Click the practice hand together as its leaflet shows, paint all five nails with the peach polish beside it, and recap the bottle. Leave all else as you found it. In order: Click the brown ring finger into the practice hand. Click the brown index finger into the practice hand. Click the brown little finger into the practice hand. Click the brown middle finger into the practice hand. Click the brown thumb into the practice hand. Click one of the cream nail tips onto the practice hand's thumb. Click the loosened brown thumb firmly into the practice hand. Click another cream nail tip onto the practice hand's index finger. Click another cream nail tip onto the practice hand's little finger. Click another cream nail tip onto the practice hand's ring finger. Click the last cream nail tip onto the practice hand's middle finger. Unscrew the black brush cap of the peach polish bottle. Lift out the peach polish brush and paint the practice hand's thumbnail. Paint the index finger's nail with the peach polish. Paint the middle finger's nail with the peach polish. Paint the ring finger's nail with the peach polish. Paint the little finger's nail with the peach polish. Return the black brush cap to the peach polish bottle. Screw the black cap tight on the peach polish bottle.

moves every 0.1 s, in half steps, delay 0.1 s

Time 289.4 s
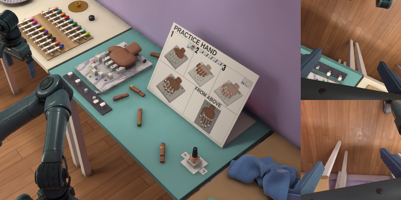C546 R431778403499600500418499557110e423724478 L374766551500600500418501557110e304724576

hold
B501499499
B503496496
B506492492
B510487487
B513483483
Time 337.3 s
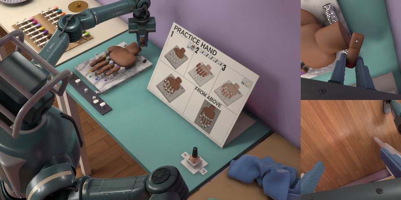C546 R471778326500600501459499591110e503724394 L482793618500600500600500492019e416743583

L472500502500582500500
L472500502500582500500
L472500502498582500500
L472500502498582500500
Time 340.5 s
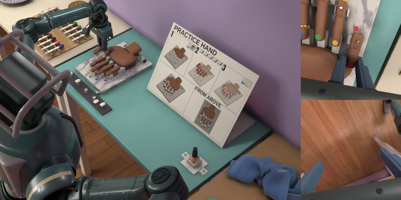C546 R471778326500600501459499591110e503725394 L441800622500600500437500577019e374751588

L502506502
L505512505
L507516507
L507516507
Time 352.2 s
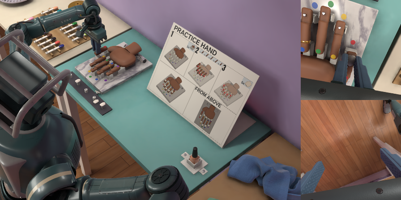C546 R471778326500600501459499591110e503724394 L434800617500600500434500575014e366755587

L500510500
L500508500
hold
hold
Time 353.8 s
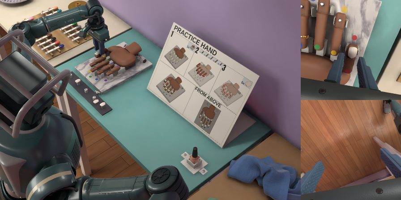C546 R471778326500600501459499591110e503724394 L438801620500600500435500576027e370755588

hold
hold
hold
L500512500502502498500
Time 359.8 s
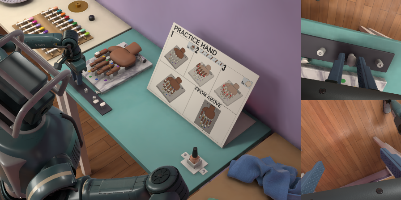C546 R471778326500600501459499591110e503725394 L416811582500600500437500577025e341757575

L500498500500500500483
hold
hold
hold
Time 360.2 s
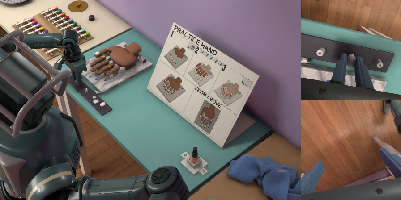C546 R471778326500600501459499591110e503725394 L416811582500600500437500577015e341757575

hold
hold
L500484500
L502464502
L508444509
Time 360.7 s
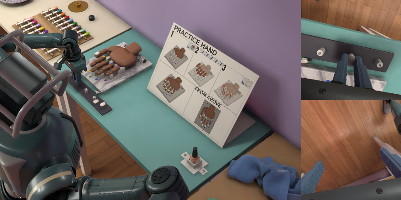C546 R471778326500600501459499591110e503725394 L416810582500600500437500577014e341757575

L516432522
L526426538
L537430555
L547458567
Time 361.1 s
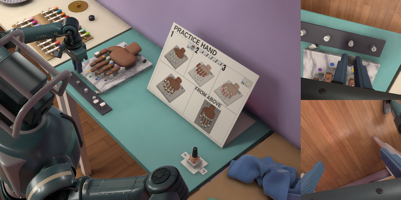C546 R471778326500600501459499591110e503725394 L419797587500600500437500577014e346756578

L552492571
L542520558
L526532538
L511530518
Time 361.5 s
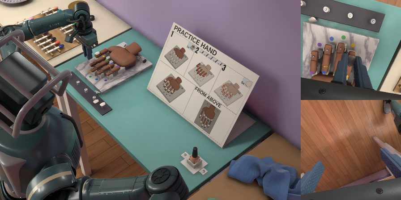C546 R471778326500600501459499591110e503725394 L428793600500600499437501578014e357755584

L503520506
L500510500
hold
hold
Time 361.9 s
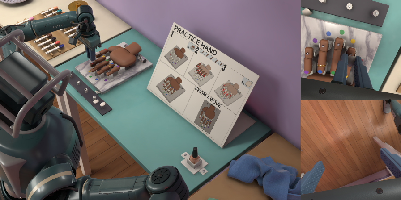C546 R471778326500600501459499591110e503725394 L430797602500600500437500577014e358755584

hold
L500510500
L498522498
L498524498
L498518500
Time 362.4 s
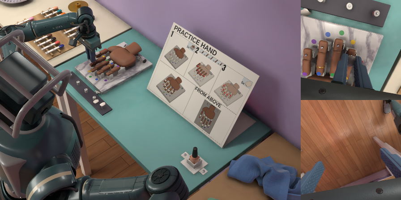C546 R471778326500600501459499591110e503725394 L430799602500600500437500577014e358756584

L500516500
L500516500
L500518500
L500518498
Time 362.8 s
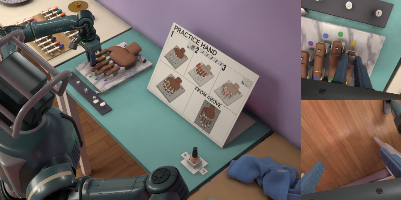C546 R471778326500600501459499591110e503725394 L430803602500600500437500577014e357756584

L500522498
hold
L498510498
L498498498
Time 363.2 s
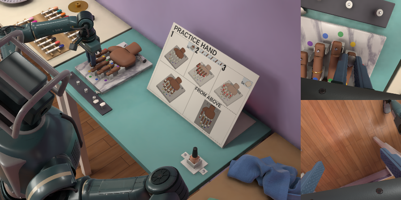C546 R471779326500600501459499591110e503725394 L430803602501600501437500577014e357756584

L500496498
L500496498
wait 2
L500500500
hold
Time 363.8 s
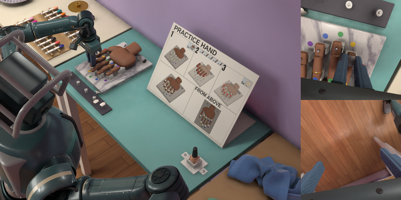C546 R471778326500600500459499591110e503725394 L430803602500600500437500577014e357756584

hold
hold
L500500500500500500510
L500500500500500500507
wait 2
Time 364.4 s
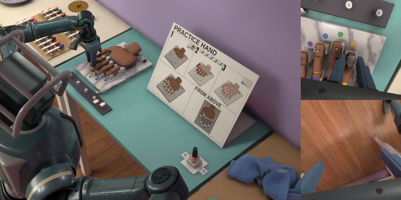C546 R471778326500600501459499591110e503725394 L430803602500600500437500577021e357756584

L500492500
L500472498
L504460487
L512470460
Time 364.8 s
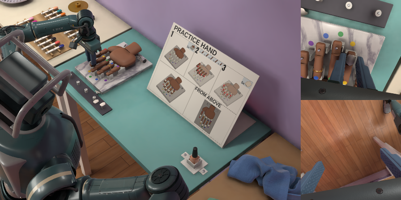C546 R471778326500600501459499591110e503725394 L430801602500600500437500577021e358756584

L520486432500500500503
L526500409
L528508396
L531512390
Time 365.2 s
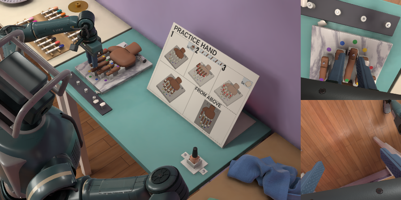C546 R471778326500600500459499591110e503725394 L433797590500600500437500577024e359755585

L531512390
L533510389
L530510394
L525510405498502500503e567500514
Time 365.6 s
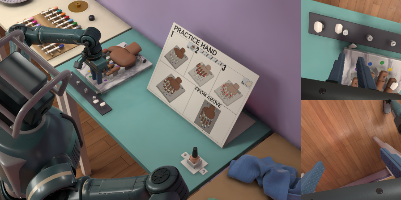C546 R471778326500600500459499591110e503725394 L439799567500600500437500577024e368756587

L522508422e560498511
L517504445e548498507
L510504464e531502505
L505502483e512500502
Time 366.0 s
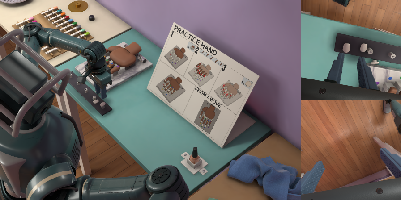C546 R471778326500600500459499591110e503724394 L444801550499600500437500578027e381756589

hold
hold
hold
L498516500
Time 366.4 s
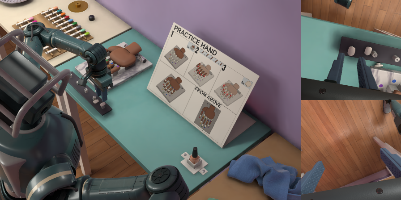C546 R471778326500600501459499591110e503724394 L445801548500600500437500578027e383756589

L498534500
L496542499
L498538500
L500530500
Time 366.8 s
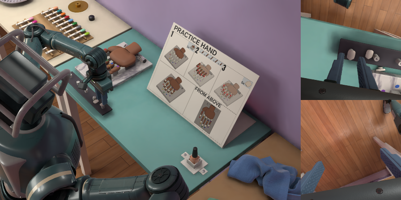C546 R471778326500600501459499591110e503724394 L444806548499600500437500578027e382758589

L500522500
L500512500
L500504500
hold
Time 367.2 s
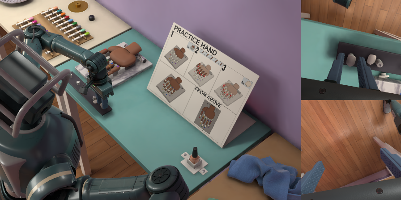C546 R471778326500600501459499591110e503724394 L444811548499600500437500578027e382759589

L500500500500500500481
hold
hold
hold
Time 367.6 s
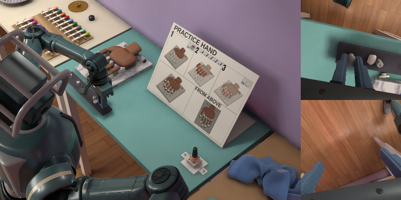C546 R471778326500600501459499591110e503724394 L444811548499600500437500578014e382759589

hold
hold
L500482500
L501464506
L503456534
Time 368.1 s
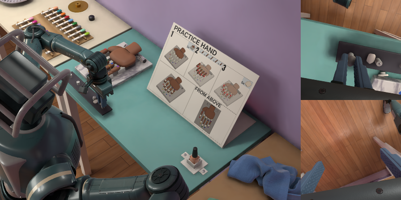C546 R471778326500600501459499591110e503724394 L444809548500600500437500578014e382759589

L507460568
L510462598
L512466614502498500500
L511468618
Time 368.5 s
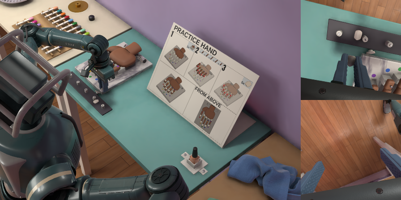C546 R471778326500600501459499591110e503724394 L446801563500600499437501578014e377757589

L512470614
L509482594
L507496570
L504508538
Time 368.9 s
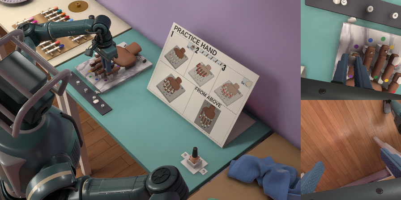C546 R471778326500600501459499591110e503724394 L448796584500600499437501577014e374756589

L502512514
hold
hold
hold
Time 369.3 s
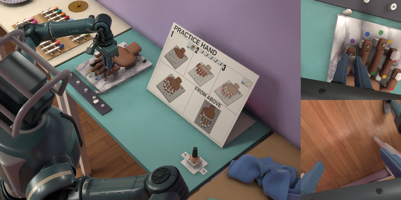C546 R471778326500600501459499591110e503724394 L448797587500600500437500577014e375756589

L500514498
L500526498
L500528498
L500520500
L500516500
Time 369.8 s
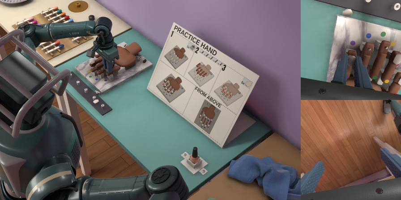C546 R471778326500600501459499591110e503724394 L448801587500600500437500577014e374757588

L500516500
L500516498
L500520498
L500524498
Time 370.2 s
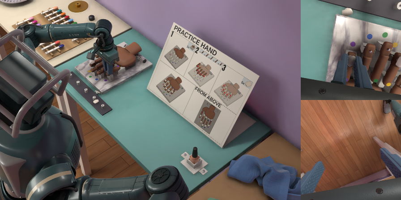C546 R471778326500600501459499591110e503724394 L448803587501600501436500577014e374757588

L500524498
L500514498
L500502498
L500500498
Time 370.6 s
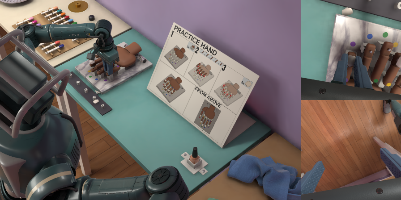C546 R471779326500600501459499591110e503724394 L448803587500600501436500577014e374757588

hold
hold
L500500498498500500510
L500500498498500500508
hold
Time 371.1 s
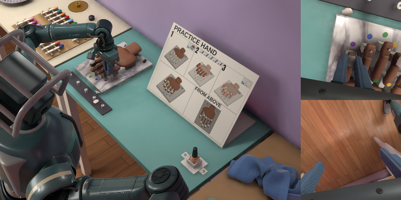C546 R471778326500600501459499591110e503724394 L448803587500600500437500577018e374757588

hold
L500496500
L500480500
L499464496500500500497
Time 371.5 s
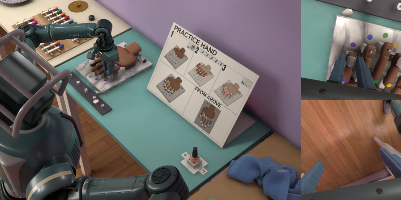C546 R471778326500600501459499591110e503724394 L448803587500600500437500577022e374757588

L489470469
L478486439500502500496
L468504412
L464514398500500500497
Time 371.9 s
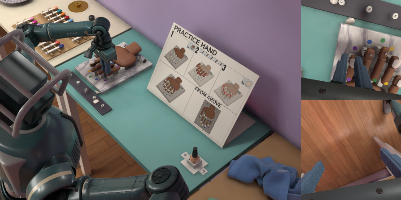C546 R471778326500600501459499591110e503724394 L446798581500600500437500578015e372756588

L464518400
L468516412
L475512435498502500500
L485508456
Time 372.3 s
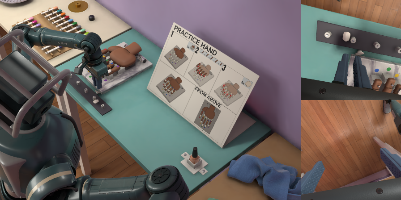C546 R471778326500600500459499591110e503724394 L439801561500600500437500578012e369756587

L492504477
L497502492500500500503
hold
hold
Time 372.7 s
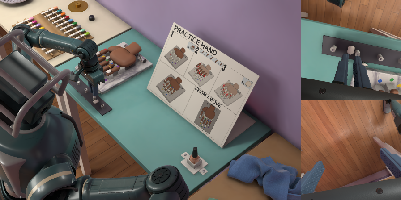C546 R471778326500600501459499591110e503724394 L436802555500600500438500578012e369757588

L500500500500500502496
hold
hold
hold
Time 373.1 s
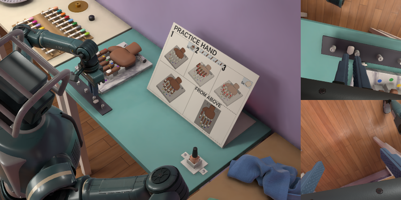C546 R471778326500600501459499591110e503724394 L436802555499600500438499578011e370757588

L505520493
L510538488
L509546491
L505540495500498498500
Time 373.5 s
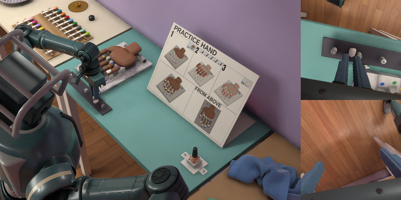C546 R471778326500600501459499591110e503724394 L437806554499600500438499578011e371758588

L502532498
L500522498
L500512500
L500506498
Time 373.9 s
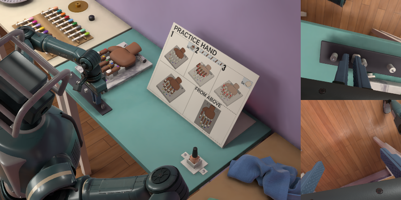C546 R471778326500600501459499591110e503724394 L438813553500600500437500578011e371759588

L499504492
L497504482
L496504476498502500500
L494502477
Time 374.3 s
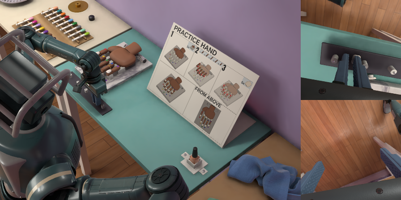C546 R471778326500600501459499591110e503724394 L438813551500600501437499578011e373759588

L495496485
L497488494498500500513
L495476509500500500500
L490470516
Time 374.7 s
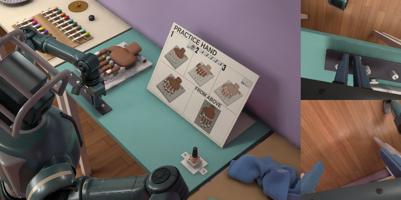C546 R471778326500600501459499591110e503724394 L437812549500600500437500578014e373759588

L492480513
hold
hold
hold
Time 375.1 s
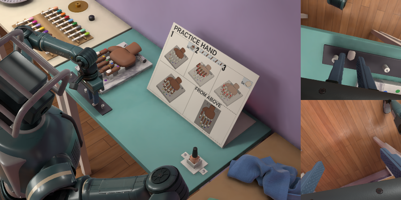C546 R471778326500600501459499591110e503724394 L436808551500600500437500578024e370758588

hold
hold
L500518500500500500503
L498536502500502500500
L498536502
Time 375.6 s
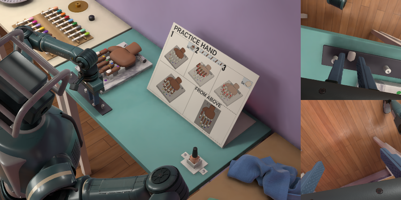C546 R471778326500600501459499591110e503724394 L436810551500600500438500578027e370758588

L498524500
hold
hold
L500500500
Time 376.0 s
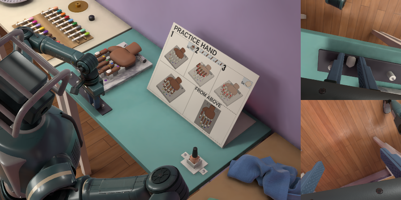C546 R471778326500600501459499591110e503724394 L435815551500600500438500579027e370759588

L500500500500500500481
hold
hold
hold
hold
